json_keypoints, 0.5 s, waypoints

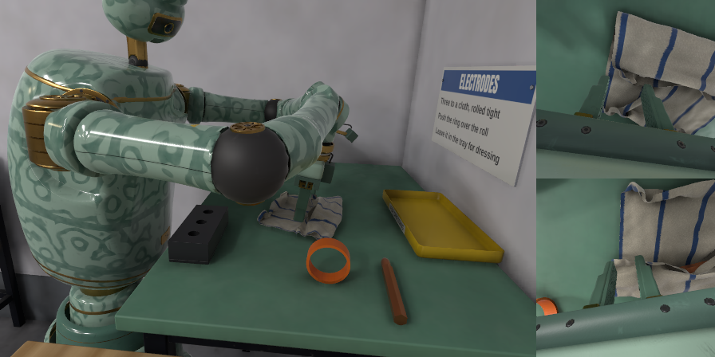R 476 -83 907, -15 4 -99, 11 99 3, 26. L 510 95 905, -2 1 -100, -11 -99 -1, 44. Base. Camera 446 -752 1184, -5 95 -30, 100 6 3
{"right": {"points": [493.9, -88.5, 1025.3, 473.5, -106.1, 906.1, 478.6, -60.3, 907.4]}, "left": {"points": [512.1, 93.9, 1024.5, 506.3, 63.3, 904.3, 513.1, 127.0, 904.8]}, "base": [0.0, 0.0, 0.000]}

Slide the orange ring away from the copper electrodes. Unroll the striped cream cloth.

{"right": {"points": [496.3, -89.6, 994.4, 473.4, -106.6, 875.6, 478.4, -60.7, 877.0]}, "left": {"points": [512.8, 92.5, 1000.0, 505.2, 61.6, 880.0, 511.9, 125.2, 880.3]}, "base": [-0.1, 0.1, 0.000]}
